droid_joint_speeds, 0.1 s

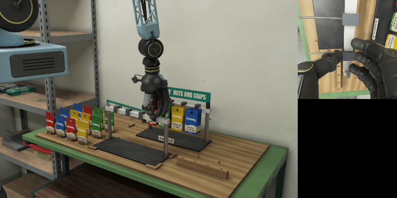R joints -5 49 -1 120 23 5 -34, 623 48 207, 11 3 -99, 96 27 11, 23, tips 0 -21 176, 30 15 176, 0 25 179, -30 14 176. Torso joints 873. Camera -186 -925 614, 60 75 -26, 78 -62 0

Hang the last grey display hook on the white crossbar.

[0.00, 0.00, 0.00, 0.00, 0.00, 0.00, 0.00, 0.84, 0.000, 0.000, 0.000, 0.000, 0.000, 0.000, 0.000, 0.000, 0.000, 0.000, 0.000, 0.000, 0.000]
